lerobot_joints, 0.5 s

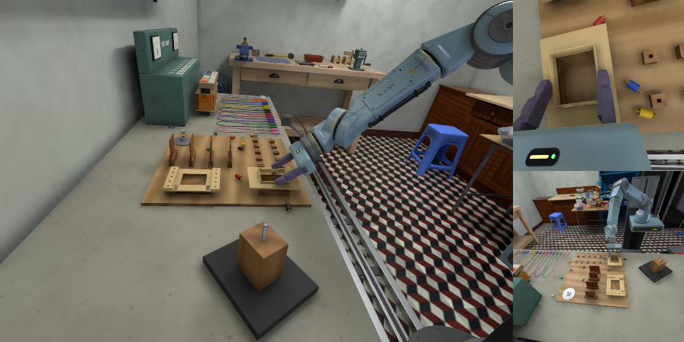R joints 50 58 25 89 101 17 29, 685 -328 55, 79 2 -61, 3 -100 0, 62. Torso joints 500. Base. Camera 811 240 377, -11 -85 -51, -99 7 9
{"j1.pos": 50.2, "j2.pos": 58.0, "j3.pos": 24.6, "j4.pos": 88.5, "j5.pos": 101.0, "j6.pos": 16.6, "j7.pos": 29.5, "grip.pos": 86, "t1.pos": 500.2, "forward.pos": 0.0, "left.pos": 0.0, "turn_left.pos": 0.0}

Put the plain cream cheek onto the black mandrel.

{"j1.pos": 33.3, "j2.pos": 43.7, "j3.pos": 8.1, "j4.pos": 96.5, "j5.pos": 130.1, "j6.pos": 16.1, "j7.pos": 25.9, "grip.pos": 73, "t1.pos": 500.9, "forward.pos": 0.0, "left.pos": -0.1, "turn_left.pos": 0.0}
